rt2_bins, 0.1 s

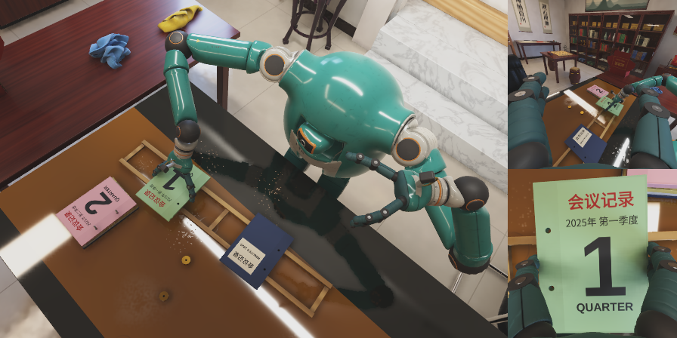R 485 -318 819, 41 1 -91, 1 -100 -1, 126, tips 0 -82 140, 12 81 142, -12 82 141. L 390 173 1282, 58 -81 -7, -81 -58 6, 126, tips 0 75 145, 12 -74 147, -12 -74 147. Base. Camera 816 162 1904, -45 -25 -86, -61 79 9

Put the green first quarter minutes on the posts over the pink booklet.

0 142 118 132 128 128 125 0 128 128 128 128 128 128 128 128 128 128 128 128 128 128 128 0 128 128 128 128 128 128 128 128 128 128 128 128
